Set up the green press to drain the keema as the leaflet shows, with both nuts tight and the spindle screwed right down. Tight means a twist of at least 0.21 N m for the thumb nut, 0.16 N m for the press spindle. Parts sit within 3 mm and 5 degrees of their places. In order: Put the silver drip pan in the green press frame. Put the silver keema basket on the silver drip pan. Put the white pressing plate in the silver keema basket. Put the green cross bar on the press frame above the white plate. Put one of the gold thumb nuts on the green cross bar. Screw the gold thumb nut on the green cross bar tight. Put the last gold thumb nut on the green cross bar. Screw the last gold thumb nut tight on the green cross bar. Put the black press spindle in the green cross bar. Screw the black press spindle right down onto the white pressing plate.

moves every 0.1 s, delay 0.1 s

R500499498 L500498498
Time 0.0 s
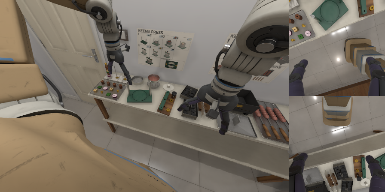C547 R551581294500600500421500561126t500426646i500574647e577506247 L470582356500600500579500439126t500575646i500426647e430490321 E538547

B501502503
B505506510
B509513520
B514520530
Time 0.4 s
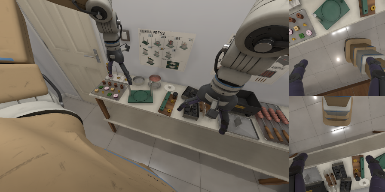C547 R551581295500600500421500561126t500426646i500574647e575507249 L470582357500600500579500439126t500575646i500426647e429490323 E538547

B518527540
B521533549
B525539557
B528544565
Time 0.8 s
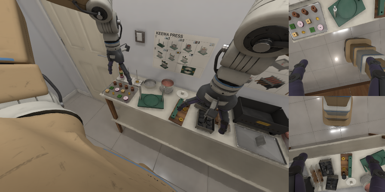C547 R550582294500600500421500561126t500426646i500574647e575507248 L470582357500600500579500439126t500575646i500426647e429490322 E538547

B530547570
B533552577
B534554580
B535557583
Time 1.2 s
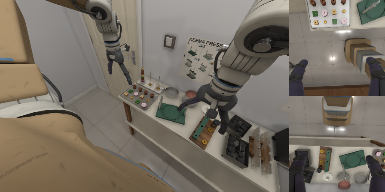C547 R550581294500600500421500561126t500426646i500574647e575506247 L470582356500600500579500439126t500575646i500426647e429490321 E538547

B535557584
B535557584
B535556582
B534555579
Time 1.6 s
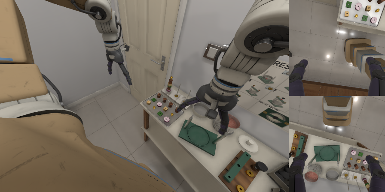C547 R550581294500600500421500561126t500426646i500574647e576506247 L470582356500600500579500439126t500575646i500426647e429490321 E538547

B531551574
B529547569
B527541562
B524537555
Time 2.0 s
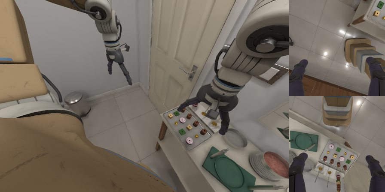C547 R551581293500600500421500561126t500426646i500574647e577506246 L470582355500600500579500439126t500575646i500426647e430490320 E538547

B520530545
B517525537
B512518527
B507511516
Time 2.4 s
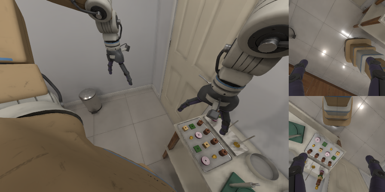C547 R551581293500600500421500561126t500426646i500574647e578506246 L470582355500600500579500439126t500575646i500426647e430490320 E538547

B503505507
hold
hold
hold
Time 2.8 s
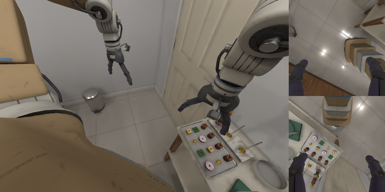C547 R551581294500600500421500561126t500426646i500574647e577506247 L470581356500600500579500439126t500575646i500426647e430490321 E538547

hold
hold
hold
hold
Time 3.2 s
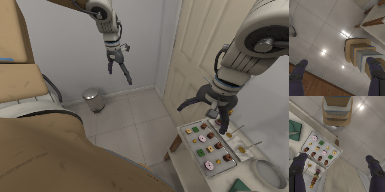C547 R551581294500600500421500561126t500426646i500574647e577506247 L470582356500600500579500439126t500575646i500426647e430490321 E538547

E498500
E485501
E461502
E430504
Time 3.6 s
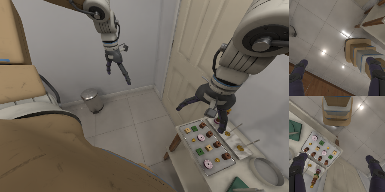C547 R547581297500600500418500557126t500426646i500574647e575506251 L463582354500600500582500443126t500575646i500426647e425490317 E535547

R500499498 E399505
E372506
E351507
E339508
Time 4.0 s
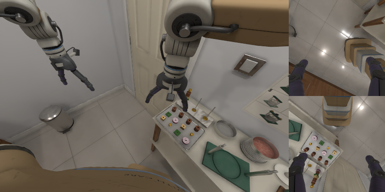C549 R510581310500600500401500513126t500426646i500574647e556506283 L409581322500600500599500488126t500575646i500426647e392489272 E507548

E334509
E338509
E349508
E367507
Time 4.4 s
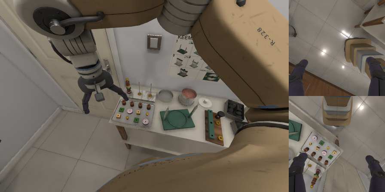C551 R455580297500600500416500446126t500426646i500574647e508505305 L370580242500600500584500554126t500575646i500426647e389489192 E467551

E394505
E425504
hold
hold
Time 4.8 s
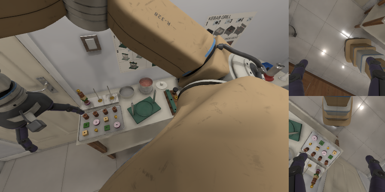C552 R433580275500600500442500419126t500426646i500574647e479505302 L374580192500600500558500581126t500575646i500426647e411488153 E445552

hold
hold
hold
hold
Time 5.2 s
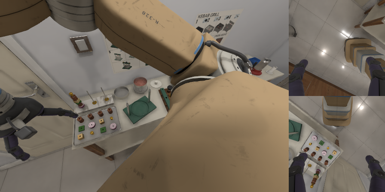C552 R432580273500600500444500417126t500426646i500574647e477505302 L375580189500600500556500583126t500575646i500426647e412488151 E444552

hold
R504498508
R506500517500499501500e507493513
R509508530501498502500e513490524
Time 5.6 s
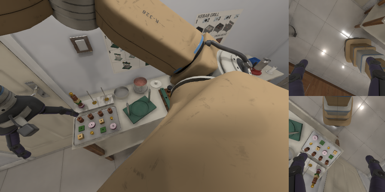C552 R432580277500600500444500417126t500426646i500574647e479503305 L375580189500600500556500583126t500575646i500426647e413488151 E444552

R511517542501498502500e515493531
R513522548501498502500e515501537
R513524547501498502500e513508537
R512525546501498503500e513513536
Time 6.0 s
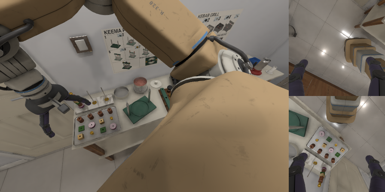C552 R436589295497600502447500415126t500426646i500574647e485503320 L375580189500600500556500583126t500575646i500426647e412488151 E444552

R512525547501498503500e514514534
R512524546501498502500e515515531
R512525547501498502500e515519530
R512526548502498503500e516520529
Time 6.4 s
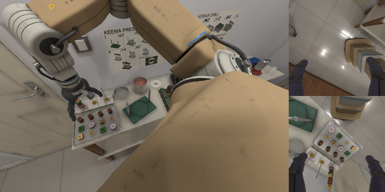C552 R441600315493600502449499414126t500426646i500574647e492510334 L375580189500600500556500583126t500575646i500426647e412488150 E444552

R512524547502498503500
R512525547502498503500
R512525547502498503500
R512524546502498503500
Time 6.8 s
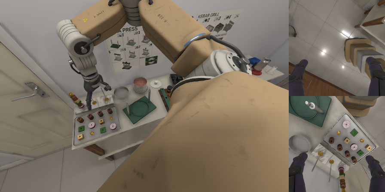C552 R445611335489599504452499412126t500426646i500574647e500517344 L375580188500600500556500583126t500575646i500426647e412488150 E444552

R512525547501498502500
R511525547501498502500
R512525547502498503500e516523514
R511524546502498503500e516526513
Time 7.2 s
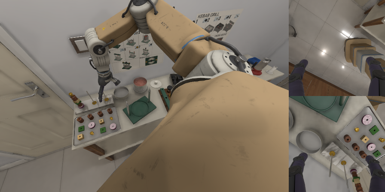C552 R449622355486599505455499411126t500426646i500574647e507526351 L375580188500600500556500583126t500575646i500426647e412488150 E444552

R511525546502499503500e512529510
R511526545502499503500e508525507
R511528544502498503500e503525504
R509534538502498502500e497531498
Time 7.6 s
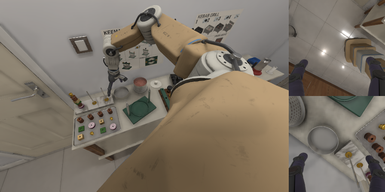C552 R454634374483598507458499409126t500426646i500574647e511537354 L375580188500600500556500583126t500575646i500426647e412488150 E444552

R507538529502498502500e494535495
R504531516e492530494
R502523506501499501500
R499511499
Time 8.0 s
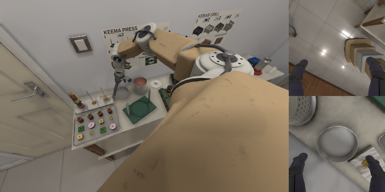C552 R456648383482598507460499408126t500426646i500574647e509548352 L375580188500600500556500583126t500575646i500426647e412488150 E444552

R500503498
hold
L501499499
hold
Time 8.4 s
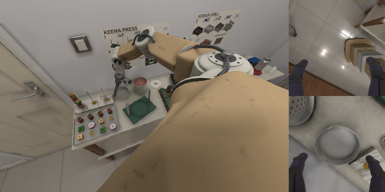C552 R456649383481598508460500408126t500426646i500574647e509549352 L375580188500600500556500583126t500575646i500426647e412488150 E444552

hold
R501497498
hold
R501497498
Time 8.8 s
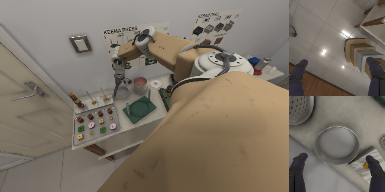C552 R456649382481598508460500408126t500426646i500574647e509549352 L375580188500600500556500583126t500575646i500426647e412488150 E444552

hold
hold
hold
R503504499
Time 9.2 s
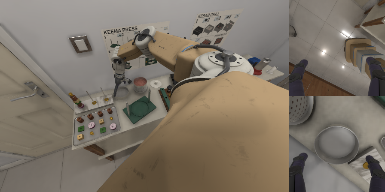C552 R455649382481598508460500408126t500426646i500574647e509549352 L375580188500600500556500583126t500575646i500426647e412488150 E444552

R504510498
R504516498
R503519498
R502517499
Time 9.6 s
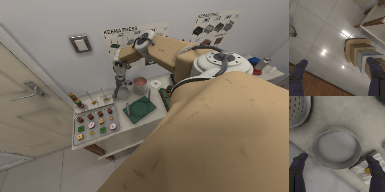C552 R456655382481598508460500408126t500426646i500574647e508554351 L375580188500600500556500583126t500575646i500426647e412488150 E444552

R502513500501500501500
R502507499
hold
hold
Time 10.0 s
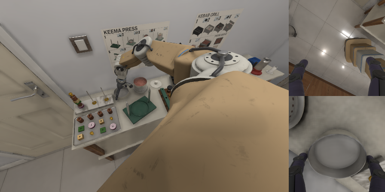C552 R457659382481598508460500408126t500426646i500574647e507557350 L375580188500600500556500583126t500575646i500426647e412488150 E444552

Rt500505500i500494500
Rt500509501i500495501
R501498499t500507502i500489503
Rt500503499i500496499
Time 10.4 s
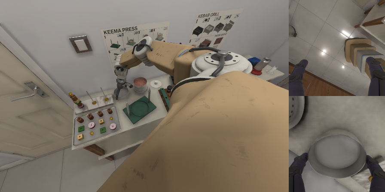C552 R457659382481598508460500408118t500433647i500568648e507557350 L375580188500600500556500583126t500575646i500426647e412488150 E444552

Rt500500499i500502499
Rt500505502i500493502
Rt500512503i500481504
Rt500517503i500473504
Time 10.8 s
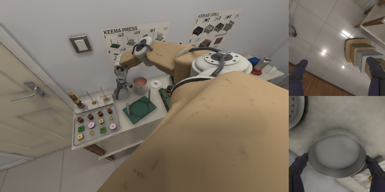C552 R457659382481598509460500408115t500433647i500566648e507557350 L375580188500600500556500583126t500575646i500426647e412488150 E444552

Rt500516503
Rt500518502i500473502
hold
hold
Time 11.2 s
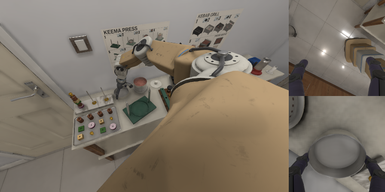C552 R457659382481598509460500408114t500435647i500565648e507557350 L375580188500600500556500583126t500575646i500426647e412488150 E444552

Ri500473503
R501497499
R501489499
R502478499500499500500
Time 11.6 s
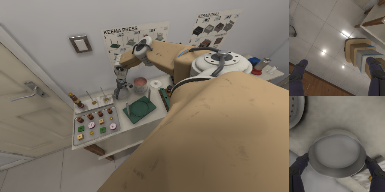C552 R457657382481598509460500408113t500435647i500565648e508556350 L375580188500600500556500583126t500575646i500426647e412488150 E444552

R503463498500498500500
R506450495500497500500
R515451486500495499500
R524459477500494499500
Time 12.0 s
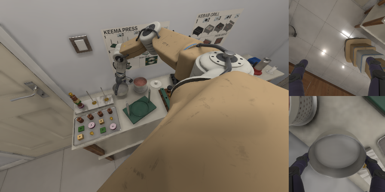C552 R459641380480598509464501407113t500435647i500565648e517542356 L375580188500600500556500583126t500575646i500426647e412488150 E444552

R533474469499493499500e537478511
R540487463499493500500e539486508 Le498501503
R542496460499493500500
R542498459498493500500
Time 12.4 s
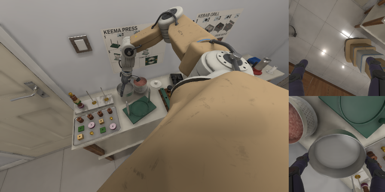C552 R474634365479598507473501404113t500435647i500565648e534536360 L375580188500600500556500583126t500575646i500426647e412488150 E444552

R541501460498493499500e536508502
R540504461499493499500
R537516465499493500500
R529527472499493500500
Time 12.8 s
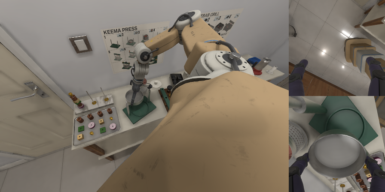C552 R489637350479598504483501401113t500435647i500565648e549540360 L375580188500600500556500583126t500575646i500426647e412488150 E444552

R519528482
R508521492500497500500
R502511497
R501503499
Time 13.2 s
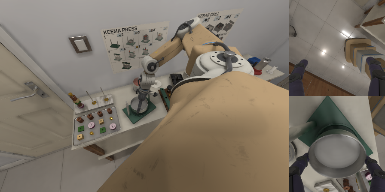C552 R494647345479598503488500401113t500435647i500565648e549544359 L374580188500600500556500583126t500575646i500426647e412488150 E444552

hold
hold
R501505499
R500511499
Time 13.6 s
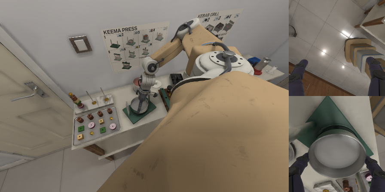C552 R494648345479598503488500401113t500435647i500565648e549545359 L374580188500600500556500583126t500575646i500426647e412488150 E444552

R500513499
R501511499
R502509499
R501506499
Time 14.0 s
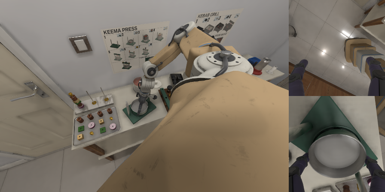C552 R494654345479598503488500401113t500435647i500565648e547548359 L375580188500600500556500583126t500575646i500426647e412488150 E444552

hold
hold
hold
R501499499t500513502i500480503
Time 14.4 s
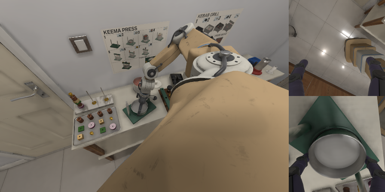C552 R494655345479598503488500401113t500435647i500565648e547548359 L375580188500600500556500583126t500575646i500426647e412488150 E444552

Rt500504501i500493502
Rt500499500i500501500
Rt500497500i500503500
Rt500496500i500505500
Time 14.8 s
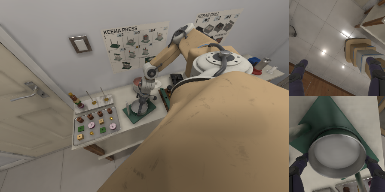C552 R494655345479598503488500401118t500432647i500567647e547548359 L375580188500600500556500583126t500575646i500426647e412488150 E444552

Rt500493500i500506500
R500499500t500495500
hold
R500497499
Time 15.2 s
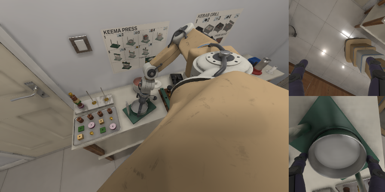C552 R494655345479598503488500401126t500426646i500574647e547548359 L374580188500600500556500583126t500575646i500426647e412488150 E444552

R501490499
R501481500500501500500t500501500i500499500
R501468505500502500500i500500499
R500459512500504500500i500499500
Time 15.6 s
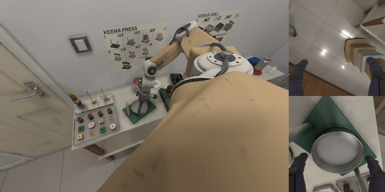C552 R494648346479598503487500401126t500427647i500573647e550545359 L375580188500600500556500583126t500575646i500426647e412488150 E444552

R500464528499506500500t500504501i500493502
R500478542499507499500t500500499i500501500
R500489551500508499500t500503501i500494502
R500495554500509500500t500499499i500502499
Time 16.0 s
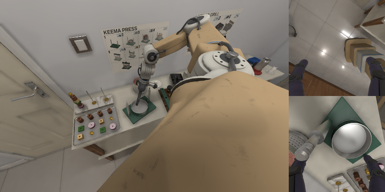C552 R494637362480598504477499403125t500428647i500570648e555541358 L374580188500600500556500583126t500575646i500426647e411488150 E444552

R501498554501509500500
R501498553501508500500e484497504
R500497551501508500500
R499496550501508500500
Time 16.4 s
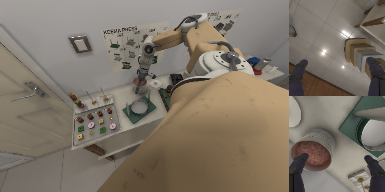C552 R494637385480598506466499406126t500428646i500571647e550540359 L374580188500600500556500583126t500575646i500426647e411488150 E444552

R501498538501506500500i500500499
R501498525502504500500
R500498511
R500498502
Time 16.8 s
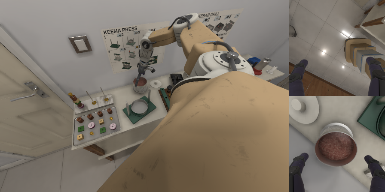C552 R495637397481598508460500408126t500428646i500571647e545540360 L375580188500600500556500583126t500575646i500426647e412488150 E444552

hold
hold
R501504498
R501510498
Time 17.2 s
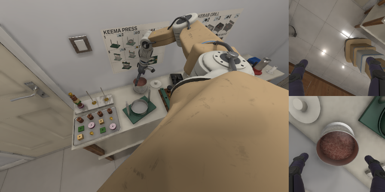C552 R495637397481598509460500409126t500428646i500571646e545541360 L375580188500600500556500583126t500575646i500426647e412488150 E444552

R501516498
R501519498
R501517499
R500512499500500500500
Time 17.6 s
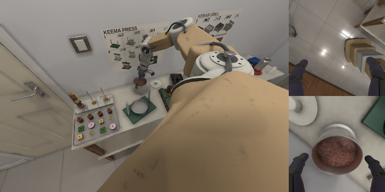C552 R495645397481598508460500408126t500428646i500571646e542545360 L375580188500600500556500583126t500575646i500426647e412488150 E444552

R501505499
R501501498
hold
Rt500506500i500493500
